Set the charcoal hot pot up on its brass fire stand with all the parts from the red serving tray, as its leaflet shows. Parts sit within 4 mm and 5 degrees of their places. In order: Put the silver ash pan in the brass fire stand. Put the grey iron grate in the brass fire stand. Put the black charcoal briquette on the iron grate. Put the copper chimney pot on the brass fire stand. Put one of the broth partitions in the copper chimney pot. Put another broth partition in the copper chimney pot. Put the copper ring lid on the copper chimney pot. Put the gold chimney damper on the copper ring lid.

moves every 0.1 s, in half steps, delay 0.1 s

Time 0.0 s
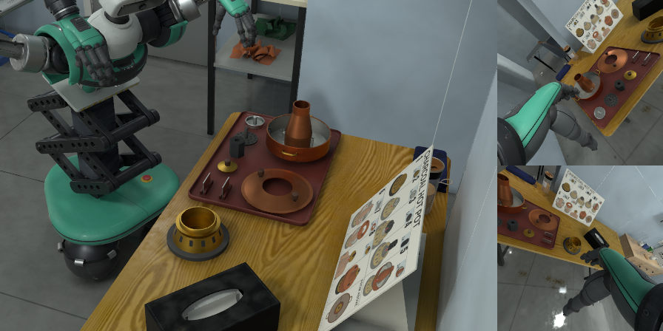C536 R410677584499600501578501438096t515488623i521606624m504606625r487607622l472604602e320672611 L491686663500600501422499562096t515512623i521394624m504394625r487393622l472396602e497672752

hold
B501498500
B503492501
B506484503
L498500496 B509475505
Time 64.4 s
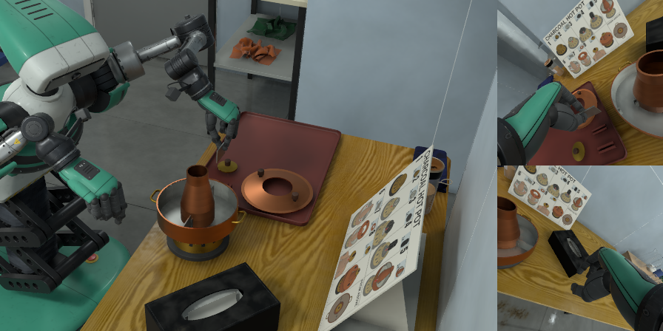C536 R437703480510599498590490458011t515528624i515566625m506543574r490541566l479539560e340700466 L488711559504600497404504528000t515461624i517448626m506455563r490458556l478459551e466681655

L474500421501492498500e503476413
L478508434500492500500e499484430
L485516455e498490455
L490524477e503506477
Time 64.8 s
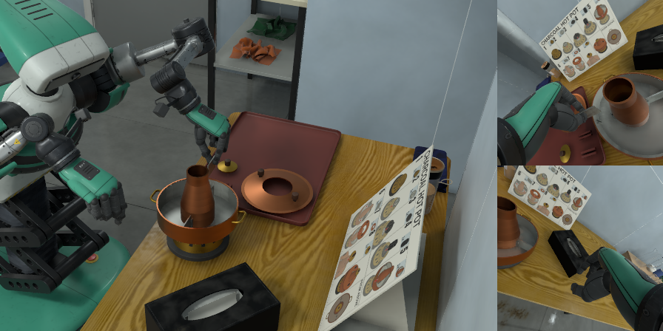C536 R437703480510599498590490458011t515528624i515566625m506543574r490541566l479539560e340700466 L483712543504600498403504523000t515461624i517448626m506455563r490458556l478459551e467676637

L498520493e503508492
L498514499498500499500e502506497
hold
hold
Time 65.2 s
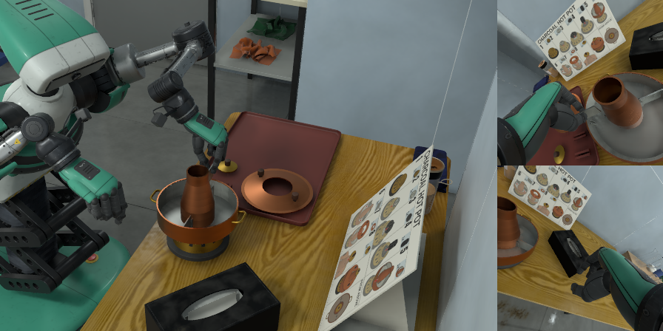C536 R437703480510599498590490458011t515528624i515566625m506543574r490541566l479539560e340700466 L483716541504600498403505523000t515461624i517448626m506455563r490458556l478459551e467677634

hold
hold
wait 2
Lt503488496r500499499l500499500
hold
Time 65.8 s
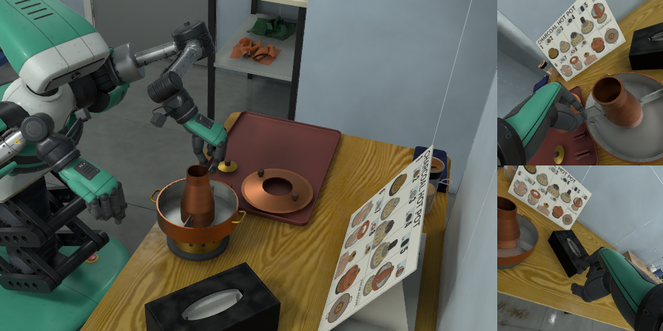C536 R437703480510599498590490458011t515528624i515566625m506543574r490541566l479539560e340700466 L483716541505600498403505523000t515461624i517448626m506455563r490458556l478459551e467677634

hold
L499502502
L496504502498500499500
L495508503497502498500
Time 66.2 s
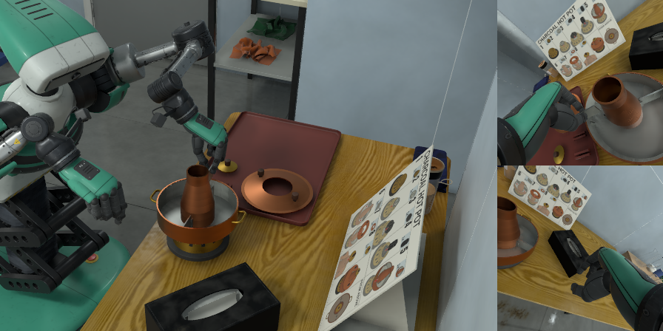C536 R437703480510599498590490458011t515528624i515566625m506543574r490541566l479539560e340700466 L482716542505600497403505523000t515461624i517448626m506455563r490457556l478458551e467677634

L493510502497502498500
L496510502
L497510500498500499500
L500510500
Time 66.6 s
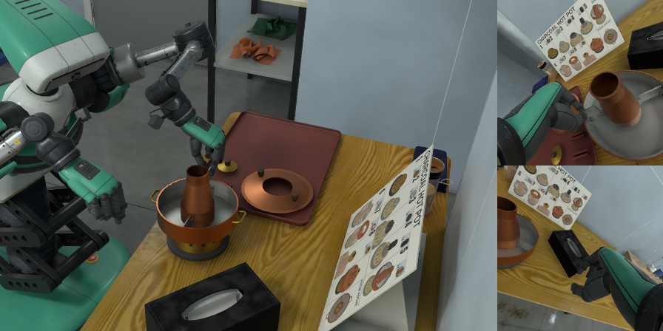C536 R437703480510599498590490458011t515528624i515566625m506543574r490541566l479539560e340700466 L482718542506600496403507524000t515461624i517448626m506455563r490457556l478458551e467678635

L502510501
L500510503
L499510502
L499508502
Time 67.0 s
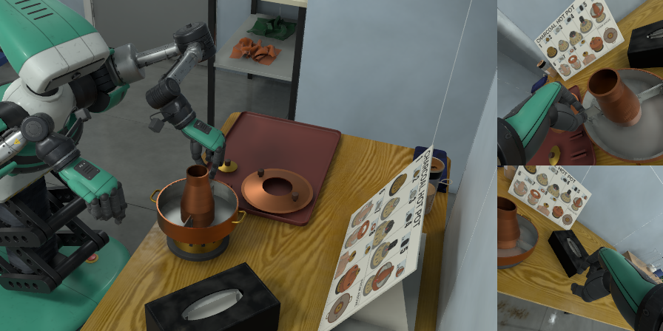C536 R437703480510599498590490458011t515528624i515566625m506543574r490541566l479539560e340700466 L482720542506600495403507523000t515461624i517448626m506455563r490457556l478458551e468679636

hold
L500500500
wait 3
L499500502501500498500
L498502499502502497500
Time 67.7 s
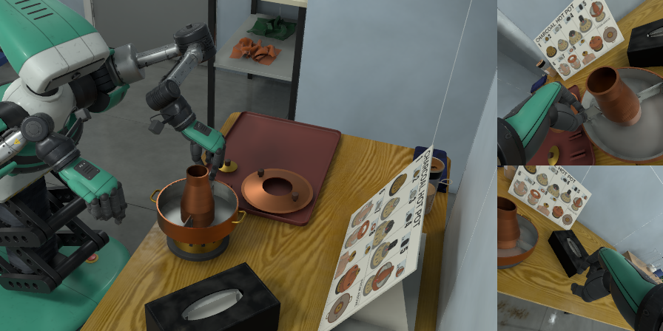C536 R437703480510599498590490458011t515528624i515566625m506543574r490541566l479539560e340700466 L482721542506600495403507523000t515461624i517448626m506455563r490457556l478458551e468679636

L498504499
L500506497501502498500
L500506500
L502506501
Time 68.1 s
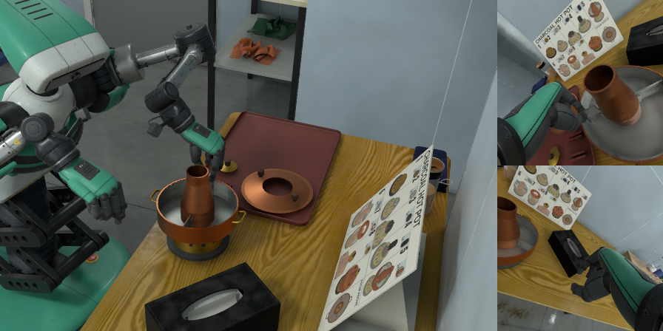C536 R437703480510599498590490458011t515528624i515566625m506543574r490541566l479539560e340700466 L482722542508600496403508525000t515461624i517448626m506455563r490457556l478458551e468679635

L502508501
L500510500
L500510500
L499510502
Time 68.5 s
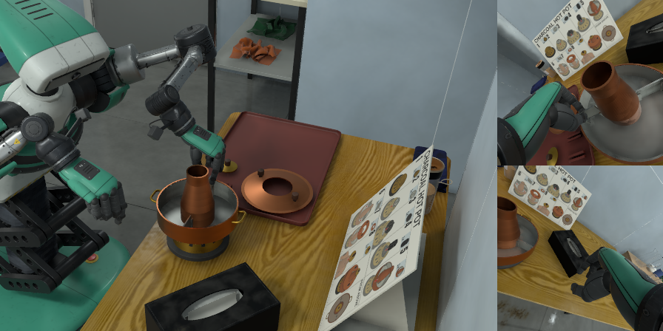C536 R437703480510599498590490458011t515528624i515566625m506543574r490541566l479539560e340700466 L482724542508600496403508525000t515461624i517448626m506455563r490457556l478458551e468680635

L499510502
L499510502
L500510500
L500510500
